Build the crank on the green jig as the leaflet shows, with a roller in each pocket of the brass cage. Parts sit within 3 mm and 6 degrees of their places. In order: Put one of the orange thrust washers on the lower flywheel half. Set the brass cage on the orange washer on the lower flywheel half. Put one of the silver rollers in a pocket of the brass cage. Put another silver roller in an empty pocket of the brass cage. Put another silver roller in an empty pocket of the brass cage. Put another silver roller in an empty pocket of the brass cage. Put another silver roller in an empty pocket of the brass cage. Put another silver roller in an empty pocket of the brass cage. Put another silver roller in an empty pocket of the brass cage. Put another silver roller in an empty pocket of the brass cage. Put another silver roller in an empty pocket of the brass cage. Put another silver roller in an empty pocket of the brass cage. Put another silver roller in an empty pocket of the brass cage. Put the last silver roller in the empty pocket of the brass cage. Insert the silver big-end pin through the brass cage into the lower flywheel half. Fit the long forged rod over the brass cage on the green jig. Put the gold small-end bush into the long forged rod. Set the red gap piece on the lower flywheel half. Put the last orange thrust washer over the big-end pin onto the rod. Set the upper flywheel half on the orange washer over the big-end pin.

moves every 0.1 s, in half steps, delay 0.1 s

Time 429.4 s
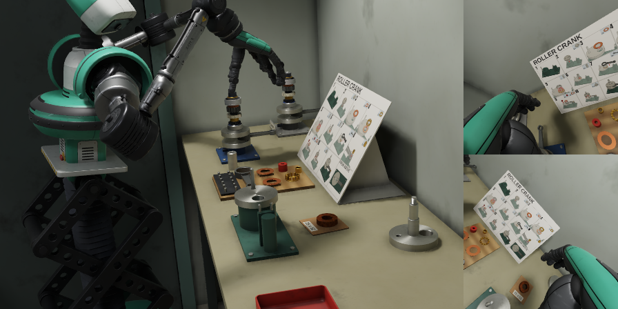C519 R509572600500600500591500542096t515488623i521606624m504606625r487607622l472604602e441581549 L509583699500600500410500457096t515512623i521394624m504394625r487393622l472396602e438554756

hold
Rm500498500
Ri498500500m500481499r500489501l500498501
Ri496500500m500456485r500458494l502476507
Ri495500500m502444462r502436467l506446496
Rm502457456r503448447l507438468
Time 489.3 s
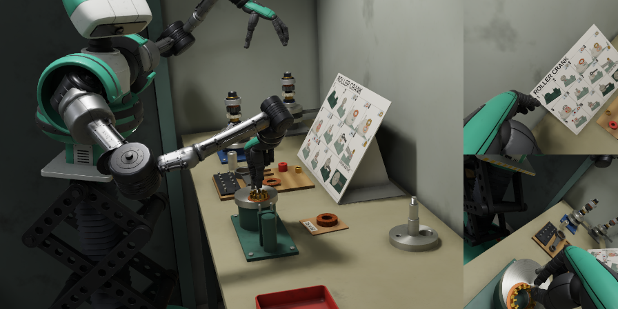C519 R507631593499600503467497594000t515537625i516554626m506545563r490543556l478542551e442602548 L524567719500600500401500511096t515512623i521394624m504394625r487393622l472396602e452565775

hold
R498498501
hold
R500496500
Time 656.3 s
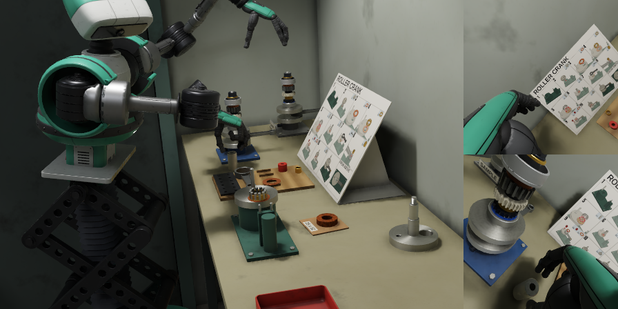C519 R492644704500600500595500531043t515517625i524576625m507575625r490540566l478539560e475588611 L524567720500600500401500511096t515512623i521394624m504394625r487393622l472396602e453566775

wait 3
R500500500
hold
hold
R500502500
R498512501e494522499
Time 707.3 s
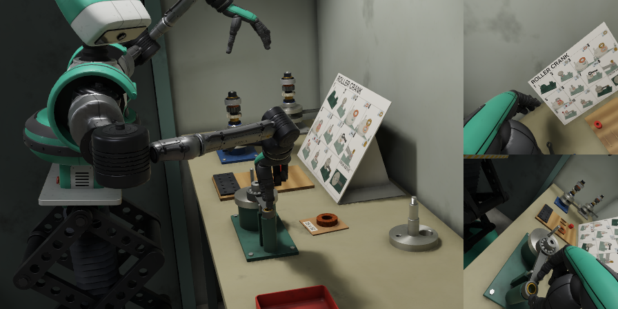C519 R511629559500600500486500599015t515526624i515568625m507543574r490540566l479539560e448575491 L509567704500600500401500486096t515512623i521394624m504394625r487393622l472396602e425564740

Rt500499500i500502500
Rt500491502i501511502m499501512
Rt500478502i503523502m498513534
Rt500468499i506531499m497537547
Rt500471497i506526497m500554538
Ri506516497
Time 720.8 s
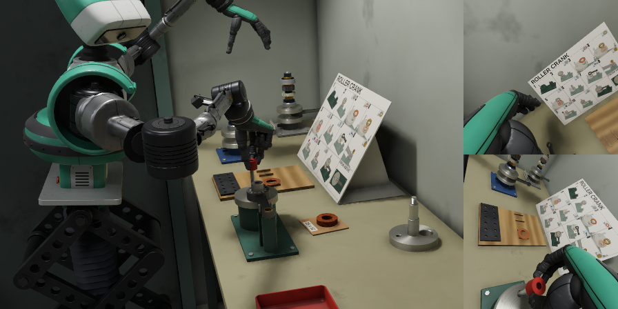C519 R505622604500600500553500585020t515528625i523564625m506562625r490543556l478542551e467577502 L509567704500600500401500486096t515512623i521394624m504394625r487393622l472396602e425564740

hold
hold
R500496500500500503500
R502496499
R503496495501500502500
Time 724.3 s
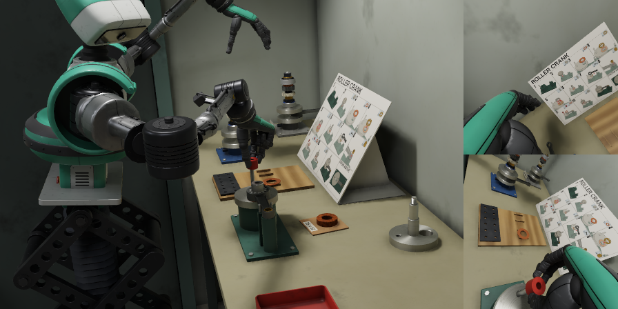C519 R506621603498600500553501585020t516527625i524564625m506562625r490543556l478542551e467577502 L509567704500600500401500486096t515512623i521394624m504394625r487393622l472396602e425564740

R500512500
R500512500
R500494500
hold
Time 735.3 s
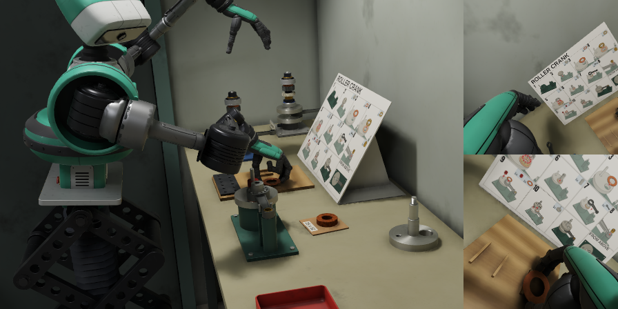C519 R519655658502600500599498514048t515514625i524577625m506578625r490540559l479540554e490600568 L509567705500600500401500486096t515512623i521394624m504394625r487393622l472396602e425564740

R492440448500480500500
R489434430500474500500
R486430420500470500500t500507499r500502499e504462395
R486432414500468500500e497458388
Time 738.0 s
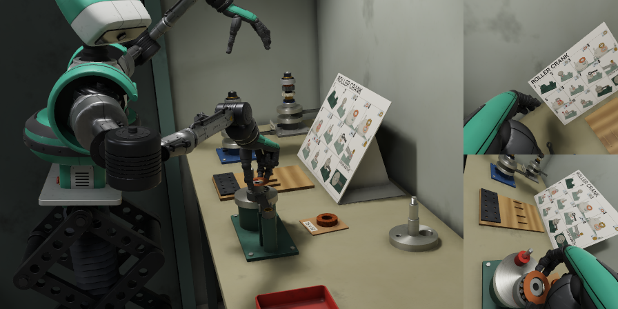C519 R507628588501600501553498585048t515515624i524577625m506578625r490543557l479541552e452577493 L509567704500600500401500486096t515512623i521394624m504394625r487393622l472396602e425564740

R500504500
R500504500
hold
hold
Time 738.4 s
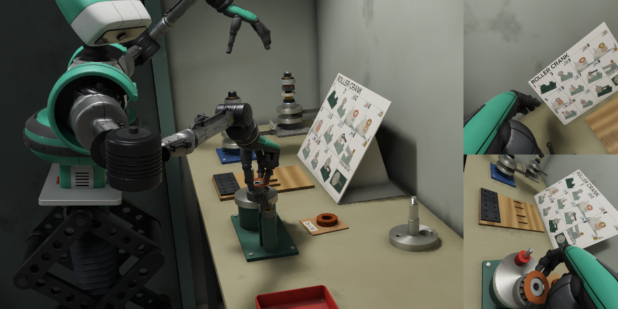C519 R507629588501600501553498585048t515514624i524577625m506578625r490543557l479541552e452577493 L509567704500600500401500486096t515512623i521394624m504394625r487393622l472396602e425564740

R500502500
hold
R500500500
Rt500506500i500496500m500496500
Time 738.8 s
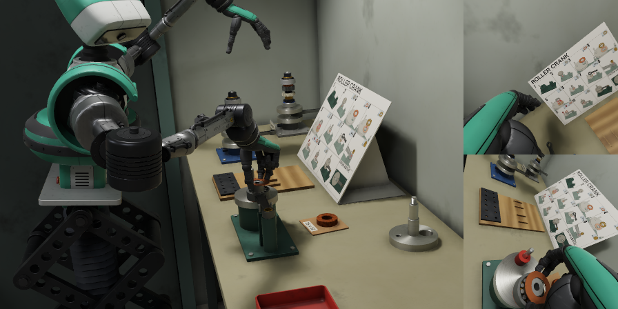C519 R507629588501600501553498585040t515520624i524574625m506575625r490543557l479541552e453577493 L509567704500600500401500486096t515512623i521394624m504394625r487393622l472396602e425564740

Rt500504500m500497500
Rt500504500i500496500m500497500
Rt500504500i500496500m500496500
hold
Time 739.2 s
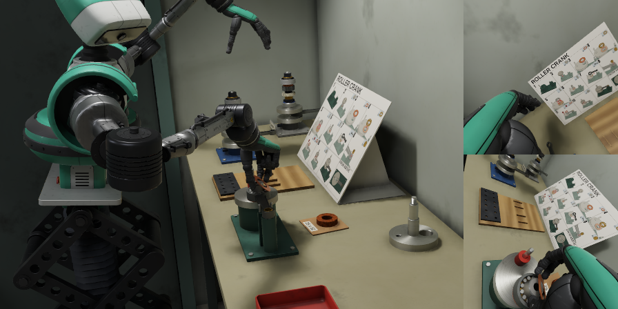C519 R507629588501600501553498585033t515524624i524571625m506572625r490543557l479541552e452577493 L509567704500600500401500486096t515512623i521394624m504394625r487393622l472396602e425564740

Rt500504500i500497500m500496500
Rt500505499i500497500m500497500
Rt500505499i500497500m500497500
hold
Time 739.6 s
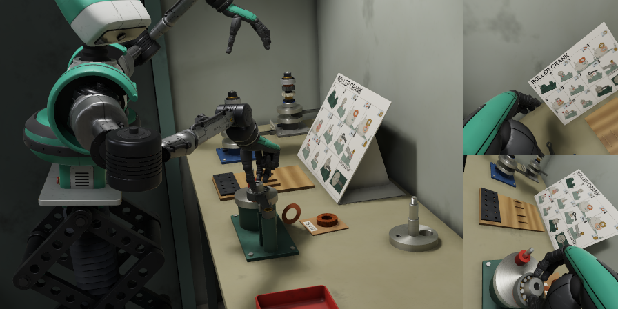C519 R507629588501600501553498585026t515526624i524567625m506567625r490543557l479541552e452577493 L509567704500600500401500486096t515512623i521394624m504394625r487393622l472396602e425564740

Rt500498500i500504500m500504500r500499502l500500501
Rt500488501i500513501m500514501r500499504l501498505
R498498501t500482500i500518500m500518500r500498508l500499504
Rt500483500i500515500m500515500l500499503
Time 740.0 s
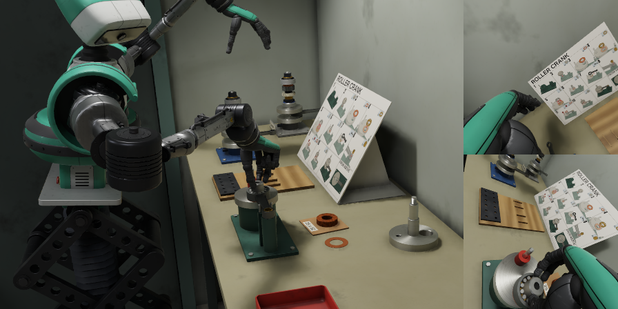C519 R507629588501600501553498585039t515520624i524574626m506575625r490542560l479540555e452577493 L509567704500600500401500486096t515512623i521394624m504394625r487393622l472396602e425564740

Rt500490500l500500502
Rt500497500r500500502
Rl500500502
Rl500500502
hold
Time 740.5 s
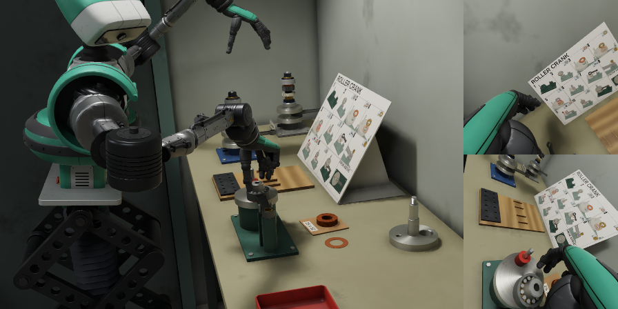C519 R507629588501600501553498585063t515508624i524586625m506586625r490540566l479540559e452577493 L509567704500600500401500486096t515512623i521394624m504394625r487393622l472396602e425564740

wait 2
R500498500
R500492500l500499501
R500486500
R500488500
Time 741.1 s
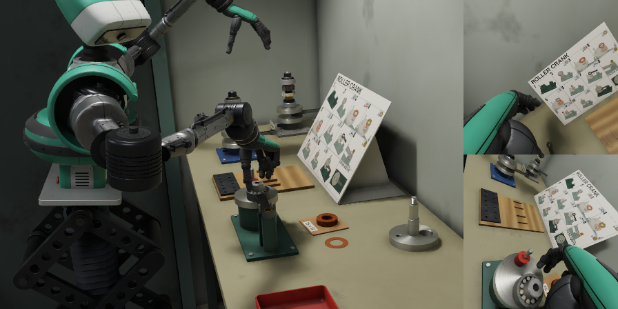C519 R507627588501600502553498585063t515508624i524586625m506586625r490540566l478539560e452577493 L509567704500600500401500486096t515512623i521394624m504394625r487393622l472396602e425564740

hold
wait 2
Rt500499500i499502500m500499500
Rt500494501i498507501m499486496
Rt500487500i495514500m498469481
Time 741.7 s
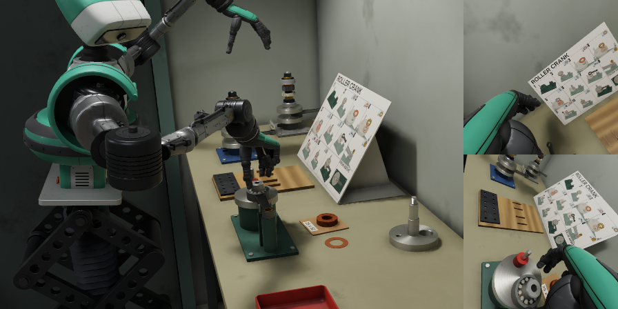C519 R507627588501600502553498585064t515506624i523588626m506583624r490540566l478539560e452577493 L509567704500600500401500486096t515512623i521394624m504394625r487393622l472396602e425564740

Rt500483499i494516498m500461459
Rt500486498i493512497m501472456
hold
hold
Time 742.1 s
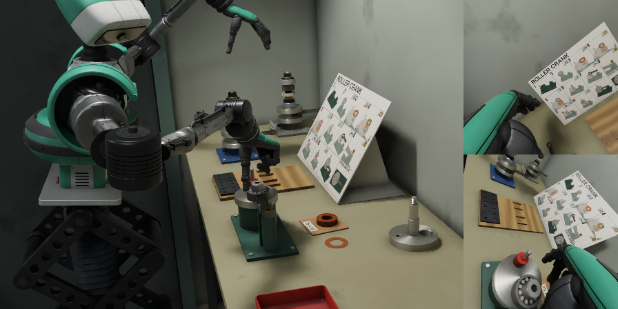C519 R507627588501600502553498585070t515489623i515605624m506544578r490540566l478539560e452577493 L509567704500600500401500486096t515512623i521394624m504394625r487393622l472396602e425564740

Ri500501500m500500496
hold
hold
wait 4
R519506492t500509502i500490502
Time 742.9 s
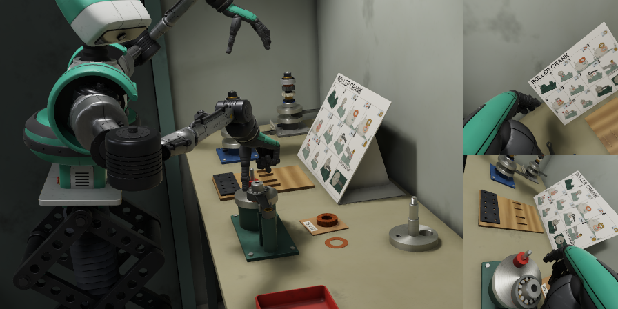C519 R507627588501600501553498585072t515488623i515606624m506544575r490540566l478539560e452577493 L509567704500600500401500486096t515512623i521394624m504394625r487393622l472396602e425564740

R542514482500502500500t500514502i500485502
R565526472500506500500t500515500i499483497
R577538468500508500500t500512495i500488492
R585546466498508501500t500509490i500489485
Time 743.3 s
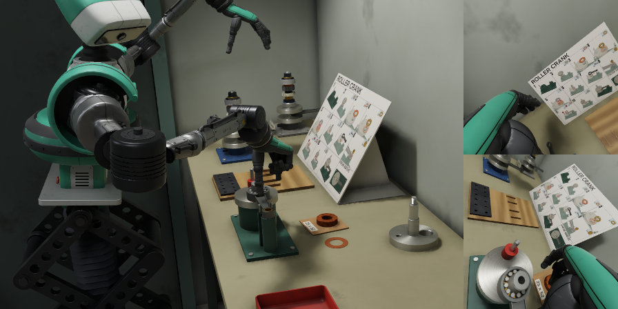C519 R519632583501600501556498583046t515504624i515586622m506544575r490540566l478539560e455579495 L509567704500600500401500486096t515512623i521394624m504394625r487393622l472396602e425564740

R587552465498510501500t501511484i501490486
R587554465500510500500t501509486i501490490
R584558465499510498500t501511491i501490496
R583560466499510498500t501511496i501494499
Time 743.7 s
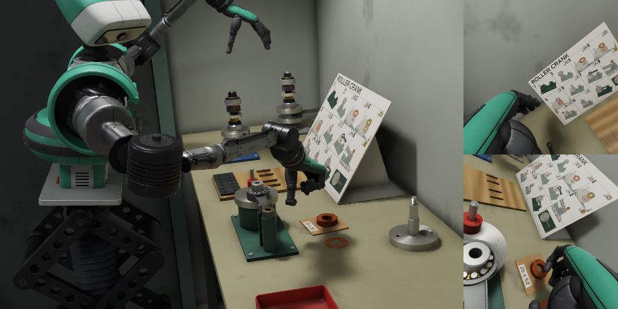C519 R536643576499600501561500579027t516517607i516574608m506544575r490540566l478539560e462584499 L509567704500600500401500486096t515512623i521394624m504394625r487393622l472396602e425564740

R579562468499510498500t501507499i501495500
R572564472499510498500t500502500i500496500e533522530
R560562476499508498500i500496500
R540552484499506498500t499500500
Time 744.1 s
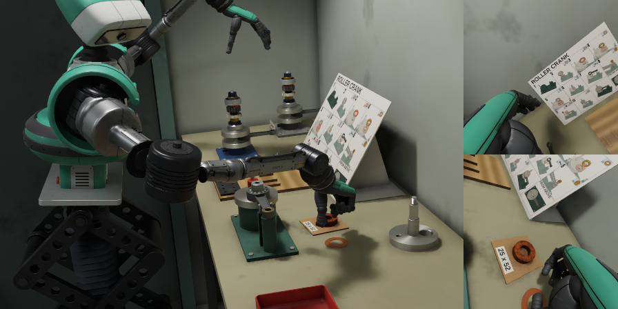C519 R550656570499600500566500575018t517523607i517568608m506544574r490540566l478539560e468589505 L509567704500600500401500486096t515512623i521394624m504394625r487393622l472396602e425565740

R523540490t500503500i500499500
R509522495
Rt501502499i501497499m500500499r500500499l501501499
Rt501501500i500499500m500500499r499500500
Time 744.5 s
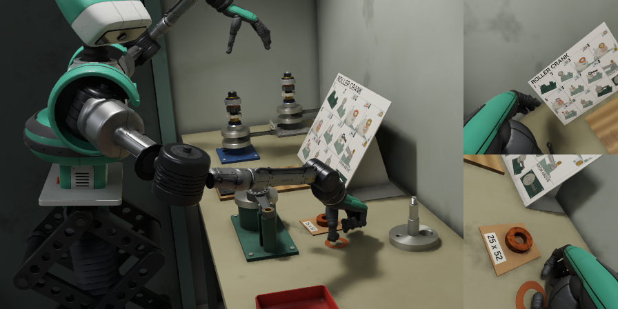C519 R553661569500600500567500574014t517526606i518566607m506544574r490540566l479539560e470591508 L509567704500600500401500486096t515512623i521394624m504394625r487393622l472396602e426565740

Rt500501500i500498500
Rt500501500i499501500m500500501r500500501
Rt500501500i500501500m500500501
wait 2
R500508500
R500514497
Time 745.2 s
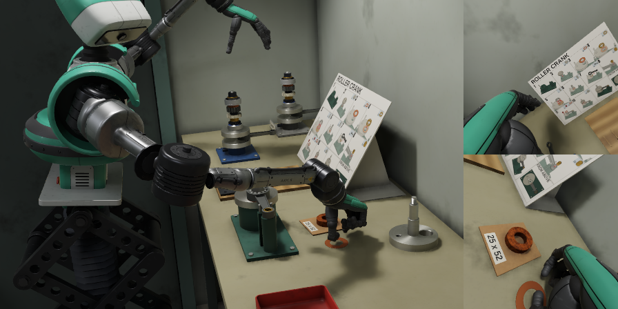C519 R554662569500600500567500574013t517527606i518566608m506544574r490540566l479540559e470592508 L509567704500600500401500486096t515512623i521394624m504394625r487393622l472396602e426565740

R499512498
hold
hold
R500500500
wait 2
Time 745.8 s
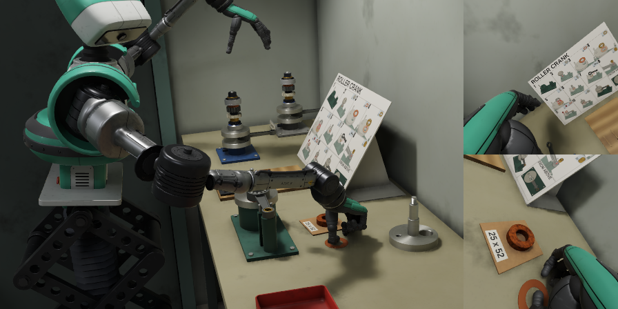C519 R554663569500600500567500574013t517527606i518566608m506544574r490540566l479540559e470592508 L509567704500600500401500486096t515512623i521394624m504394625r487393622l472396602e426565740

R500502500
hold
hold
R499502498
hold
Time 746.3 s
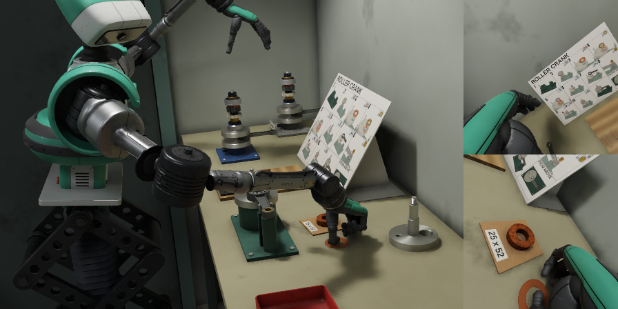C519 R554664569500600500567500574013t517527606i518566608m506544574r490540566l479540559e470592508 L509567704500600500401500486096t515512623i521394624m504394625r487393622l472396602e426565740

R500502500
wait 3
Rt500505500i500496501
hold
R499502498i500496501
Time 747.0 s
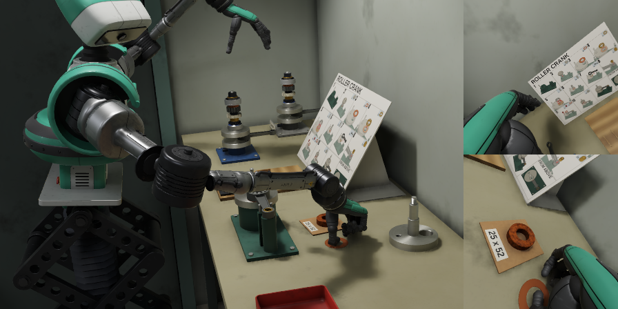C519 R554664569500600500567500574010t517529606i518565608m506544574r490540566l479540559e470592508 L509567704500600500401500486096t515512623i521394624m504394625r487393622l472396602e426565740

Ri500495500
Rt500501500i500495500
Rt500502500i500495500
Rt500503500i500495500
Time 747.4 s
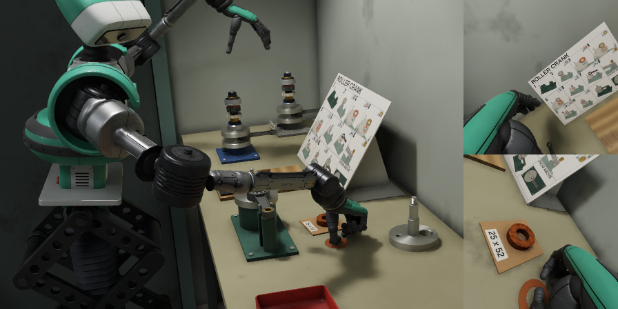C519 R554664569500600500567500574004t517533606i518559608m506544574r490540566l479540559e470592508 L509567704500600500401500486096t515512623i521394624m504394625r487393622l472396602e426565740

Rt500503500i500495500
Rt500503500
Rt500499499i500499500
R499502498t501502498i501498498m500500498r500500498l500500499
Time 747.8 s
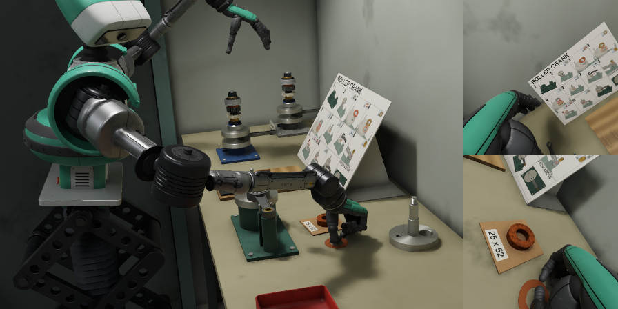C519 R554664569500600500567500574000t517534607i518556608m506543574r490540566l479540559e470592508 L509567705500600500401500486096t515512623i521394624m504394625r487393622l472396602e426565740

Rt501503497i501496497m500500497r500500497l500500497
Rm500500497
Rt500505498m500500497r500500497
Rm500500497r500500497l501500498
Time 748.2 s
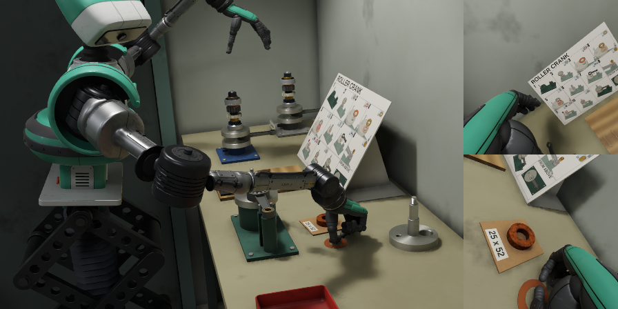C519 R553664568500600500567500574001t518534606i519556607m506544571r490540563l479540556e470592508 L509567704500600500401500486096t515512623i521394624m504394625r487393622l472396602e426565740

Rm500500497l501501498
R500502500t500504498m500500497r500500497l500501498
hold
Rm500500497r500500497l500500498
hold
Ri501495498m500500497r499501498l500501498
